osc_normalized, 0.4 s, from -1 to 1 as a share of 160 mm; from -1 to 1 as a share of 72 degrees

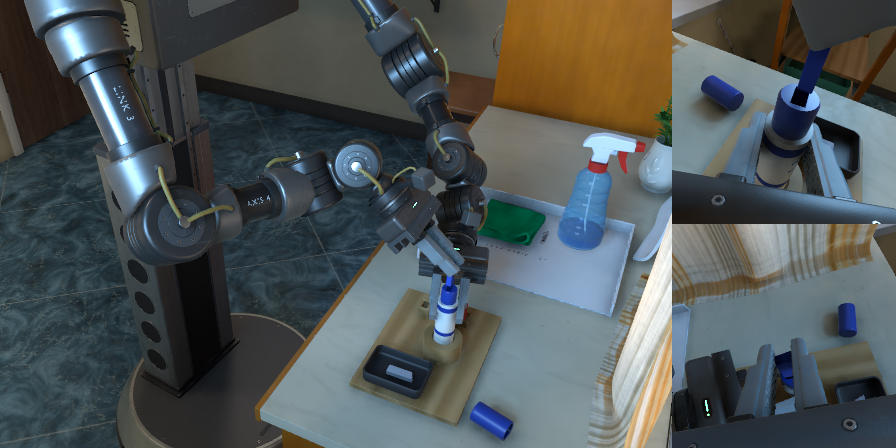R 569 -54 199, 77 7 -63, 10 -100 0, 14. L 572 -60 104, 31 -88 -36, -94 -34 0, 31. Base. Camera 846 -817 827, -44 69 -57, 84 54 0

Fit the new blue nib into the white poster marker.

[0.001, -0.004, -0.012, 0.000, 0.000, 0.007, 1.00, 0.000, 0.000, 0.000, 0.000, 0.000, 0.000, 1.00, 0.000, 0.000, 0.000]
